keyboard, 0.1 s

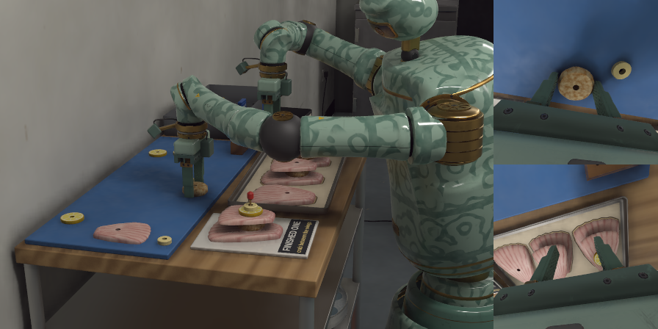R 55 486 1736, -1 100 0, 28 0 96, 60. L -127 574 1534, 0 100 0, 27 0 96, 58. Base. Camera 601, 0 32 95, 100 1 0

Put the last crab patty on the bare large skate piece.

L> r1 x3
